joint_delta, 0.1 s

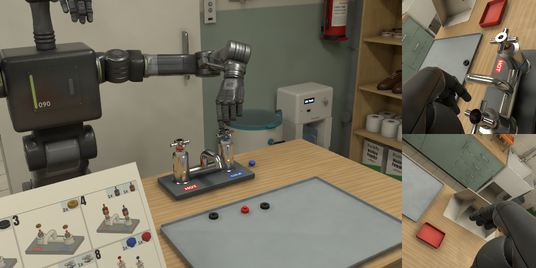R joints 138 4 -75 65 -90 107 -118, 435 39 1341, 0 0 -100, 100 0 0, 96, tips 15 -12 123, 21 106 124, 4 106 125, -13 107 122, -28 104 102. L joints 73 78 -54 94 105 -74 -30, 464 407 1007, 0 0 -100, -72 69 0, 39, tips 15 -7 125, 15 -79 125, 6 -43 74, -10 -41 66, -22 -39 59. Torso joints 262. Camera 1453 -177 1402, -84 43 -34, 46 88 -4

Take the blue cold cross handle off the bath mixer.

L486504496505498519500489t500490500i500504500m500500500r500500500l500500500
